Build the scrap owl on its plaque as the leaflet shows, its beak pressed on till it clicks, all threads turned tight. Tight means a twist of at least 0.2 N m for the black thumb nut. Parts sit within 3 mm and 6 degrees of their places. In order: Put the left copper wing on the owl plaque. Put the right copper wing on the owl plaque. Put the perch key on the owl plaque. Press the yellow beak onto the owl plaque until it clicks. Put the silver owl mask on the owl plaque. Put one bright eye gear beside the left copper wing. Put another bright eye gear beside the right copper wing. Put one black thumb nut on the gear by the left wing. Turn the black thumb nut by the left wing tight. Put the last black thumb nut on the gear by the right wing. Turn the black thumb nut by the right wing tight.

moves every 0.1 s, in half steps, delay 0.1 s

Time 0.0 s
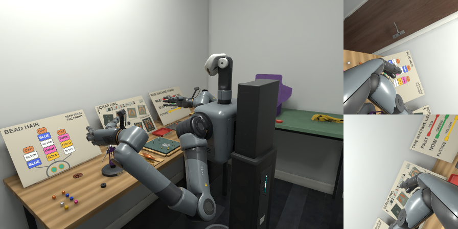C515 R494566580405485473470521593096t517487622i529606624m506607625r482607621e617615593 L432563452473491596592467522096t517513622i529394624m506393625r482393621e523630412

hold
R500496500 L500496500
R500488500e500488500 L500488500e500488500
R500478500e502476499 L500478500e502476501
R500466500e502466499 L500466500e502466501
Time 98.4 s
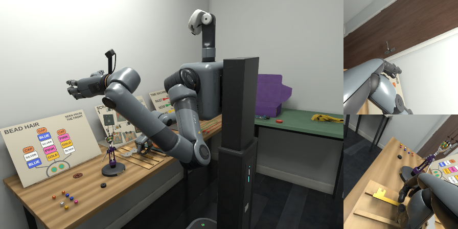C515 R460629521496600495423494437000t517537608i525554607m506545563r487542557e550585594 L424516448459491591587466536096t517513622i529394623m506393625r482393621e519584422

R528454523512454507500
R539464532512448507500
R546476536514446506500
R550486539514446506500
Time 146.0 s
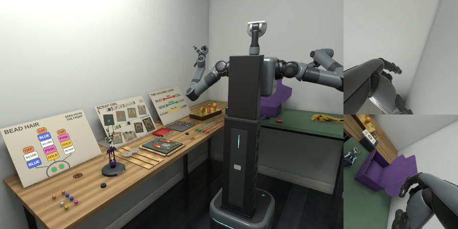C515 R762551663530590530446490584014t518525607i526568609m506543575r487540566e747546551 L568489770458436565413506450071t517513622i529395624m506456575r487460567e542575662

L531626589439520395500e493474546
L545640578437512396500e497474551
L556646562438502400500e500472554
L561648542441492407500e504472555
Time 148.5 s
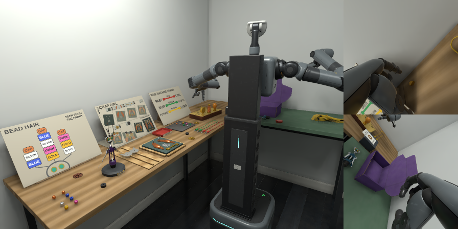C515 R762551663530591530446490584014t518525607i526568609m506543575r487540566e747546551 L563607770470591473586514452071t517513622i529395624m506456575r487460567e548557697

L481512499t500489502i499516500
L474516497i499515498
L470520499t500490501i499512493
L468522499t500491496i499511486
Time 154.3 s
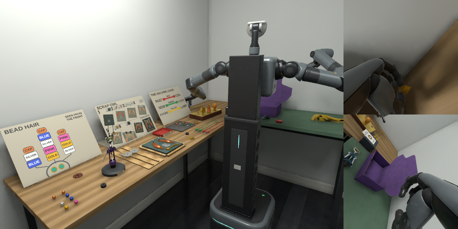C515 R762551663530591530446491584014t518525607i526568609m506543575r487540566e747546551 L532629771470591473586513450003t517469607i525442609m506456565r487459558e542558690

L578442495497530484500e476464490
L574454490496544480500m500500499r500499499
L571460487496552478500
L569460487497554476500
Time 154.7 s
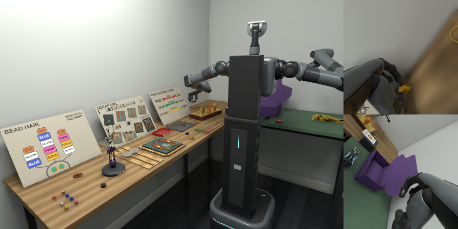C515 R763551663530591530446491584014t518525607i526568609m506543575r487540566e747546551 L549616771473594477573505432004t517469607i525442609m506455564r487458557e537551687

L571462487499554477500
L571462487500554479500
L571460485501556481500
L571460485501556481500
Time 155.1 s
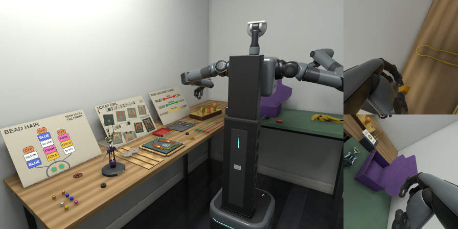C515 R762551663530591530446490584014t518525607i526568609m506543575r487540566e747546551 L565608769481597486540494408004t517469607i525442609m506455563r486458557e531546679

L568460484503554482500e487492472
L566458484504554484500e488490474
L566456482506556484500e491492478
L565456480506556486500
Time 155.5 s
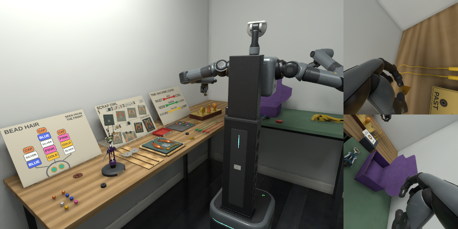C515 R762551663530591530446490584014t518525607i526568609m506543575r487540566e747546551 L581599766489599494497493400004t517469607i525442609m506455563r486458557e528544673

L563456481509556487500
L563454481509556489500
L565456478510554491500
L566456478510556491500
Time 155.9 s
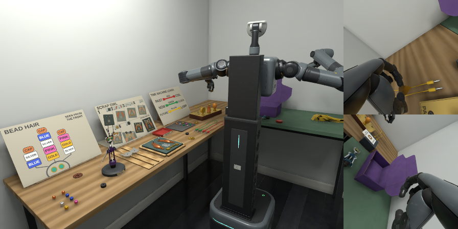C515 R762551663530591530446490584014t518525607i526568609m506543575r487540566e747546551 L596589762498600503455501411004t517469607i525442609m506455563r486458557e527542670

L566460478512556492500
L568466477513556494500
L572476474513554496500
L573488472515554495500
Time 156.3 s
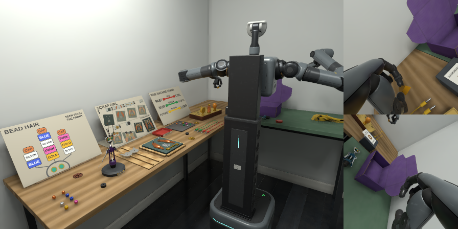C515 R762551663530591530446490584014t518525607i526568609m506543575r487540566e747546551 L611580757506599511422512438004t517469607i525442609m506455563r486458557e527540673

L574504467518556497500e509490529
L571514466518556499500
L569524467518554499500
L567532465519552501500
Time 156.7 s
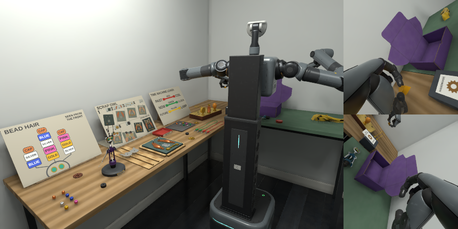C515 R762551663530591530446491584014t518525607i526568609m506543575r487540566e747546551 L628580750514597520404519478004t517469607i525442609m506455563r486458557e530538680

L565536466521552502500
L563536466522552504500
L558532470520548504500
L553528474518540503500
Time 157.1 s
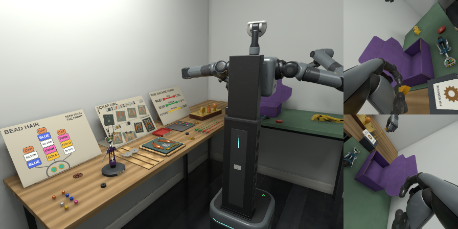C515 R762551663530591530446491584014t518525607i526568609m506543575r487540566e747546551 L643587743522594528403517520004t517469607i525442609m506455563r486458557e535537689

L545526476511524501500
L538520480
L523512487
hold
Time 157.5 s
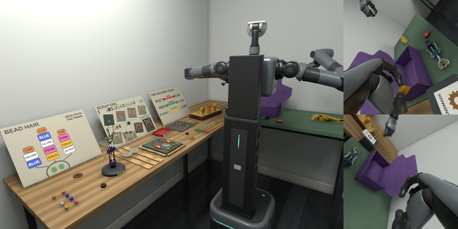C515 R763551663530591530446491584014t518525607i526568609m506543575r487540566e747546551 L653592738526591531409513539004t517469607i525442609m506455563r486458557e540539697

hold
hold
hold
L500500500500502500500
